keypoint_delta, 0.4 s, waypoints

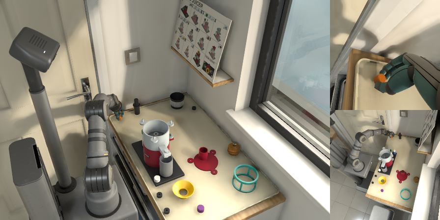R -261 1149 1390, 0 100 0, 23 0 97, 17, tips 13 24 104, 18 55 105, 3 54 105. Base. Camera 1177, 0 62 78, 100 0 0

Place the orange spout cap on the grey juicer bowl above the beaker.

R512407487500499516495499483t501510497i500492498m500497499 B500500500
